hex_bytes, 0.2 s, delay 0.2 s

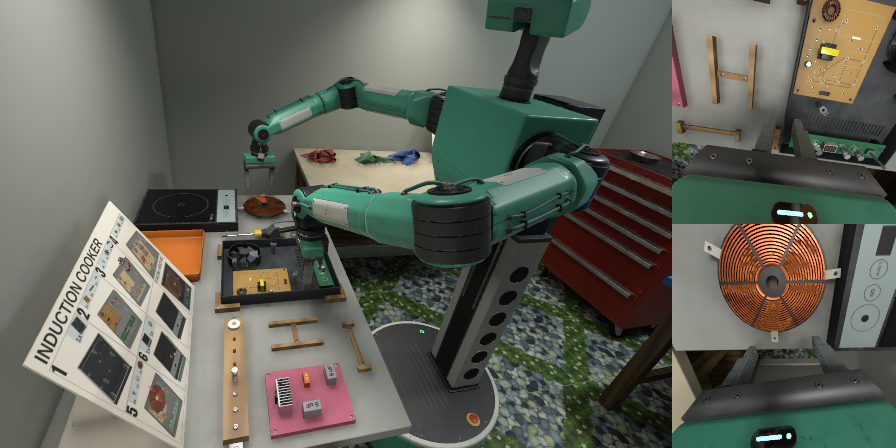R -231 593 1263, 0 100 0, -91 0 -40, 80. L -7 566 700, 1 100 0, -25 0 97, 25. Base. Camera 661, 6 50 86, 99 -12 0

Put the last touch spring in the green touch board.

80080080080080080044C96B646805800800800C5E800800800
